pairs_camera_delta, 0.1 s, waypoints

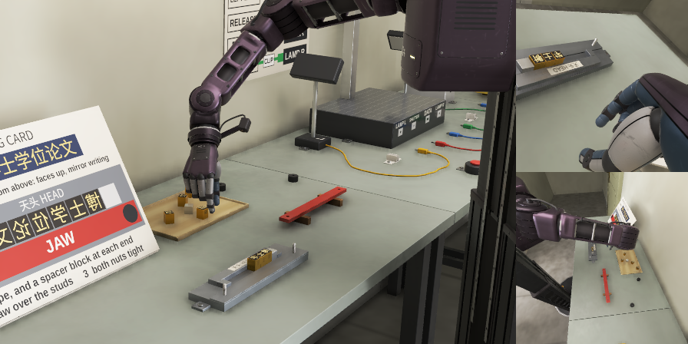R -86 62 1608, 14 95 28, -17 30 -94, 15, tips 13 20 104, 13 59 105, 6 37 62, -8 34 55, -17 33 50. Base. Camera 1448, 3 -95 -31

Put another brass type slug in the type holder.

position x=-58 y=-17 z=+68 rotation rx=+1.8 ry=+34.6 rz=+17.0 grip=-1 thumb thumb_x=+0 thumb_y=+0 thumb_z=+0 index index_x=+0 index_y=+0 index_z=+0 middle middle_x=+0 middle_y=+0 middle_z=+0 ring ring_x=+0 ring_y=+0 ring_z=+0 little little_x=+0 little_y=+0 little_z=+0 | base forward=+0 left=+0 turn_left=+0.0
